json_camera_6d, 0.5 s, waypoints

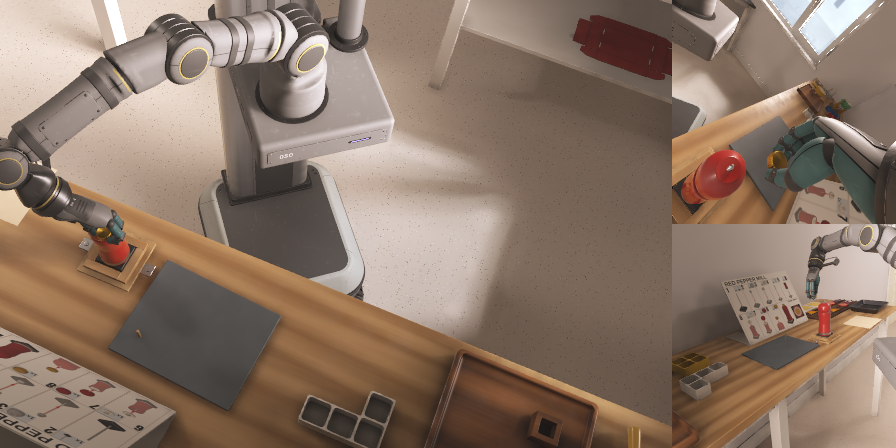R -388 15 1172, -8 46 88, 97 24 -4, 18, tips 12 23 104, 21 54 105, 5 53 105. Base. Camera 1265, 8 -46 -88
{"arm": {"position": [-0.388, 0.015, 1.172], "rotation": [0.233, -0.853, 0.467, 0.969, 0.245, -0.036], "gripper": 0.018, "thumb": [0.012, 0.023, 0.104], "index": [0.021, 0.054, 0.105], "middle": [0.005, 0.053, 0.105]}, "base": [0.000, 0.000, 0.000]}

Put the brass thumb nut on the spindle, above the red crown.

{"arm": {"position": [-0.410, -0.021, 1.193], "rotation": [0.224, -0.855, 0.467, 0.971, 0.237, -0.033], "gripper": 0.003, "thumb": [0.013, 0.033, 0.102], "index": [0.020, 0.049, 0.104], "middle": [0.005, 0.049, 0.103]}, "base": [0.000, 0.000, 0.000]}
